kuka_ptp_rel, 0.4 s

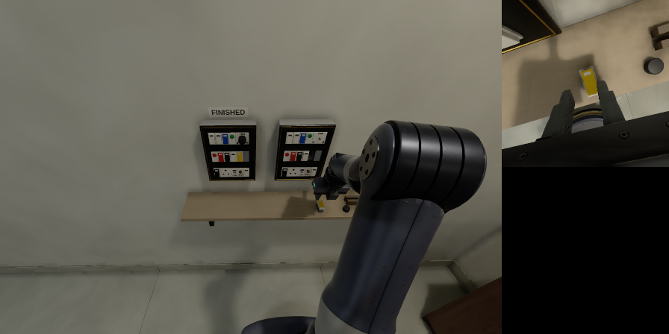R joints 17 30 94 4 38 -19, 530 -135 887, 32 -5 -95, -3 -100 4, 31. Torso joints 423. Base. Camera 26 152 1459, 77 -1 -64, -2 -100 0

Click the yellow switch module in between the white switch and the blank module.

PTP_REL {A1 0.32, A2 6.39, A3 -7.79, A4 -1.02, A5 9.60, A6 0.59}
